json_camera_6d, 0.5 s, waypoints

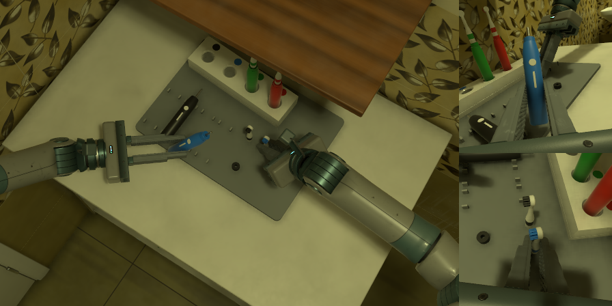R 84 -16 1347, -39 -22 89, 79 -57 21, 12. L -109 -14 1298, 98 -9 18, 13 96 -24, 26. Base. Camera 2109, 0 -34 -94
{"right": {"position": [0.084, -0.016, 1.347], "rotation": [-0.467, -0.790, -0.397, 0.792, -0.573, 0.209], "gripper": 0.012}, "left": {"position": [-0.109, -0.014, 1.298], "rotation": [0.150, -0.259, -0.954, 0.130, 0.962, -0.241], "gripper": 0.026}, "base": [0.000, 0.000, 0.000]}

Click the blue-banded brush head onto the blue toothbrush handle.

{"right": {"position": [0.080, -0.025, 1.290], "rotation": [-0.363, -0.846, -0.390, 0.839, -0.479, 0.259], "gripper": 0.000}, "left": {"position": [-0.109, -0.015, 1.297], "rotation": [0.148, -0.259, -0.954, 0.130, 0.962, -0.241], "gripper": 0.000}, "base": [0.000, 0.000, 0.000]}
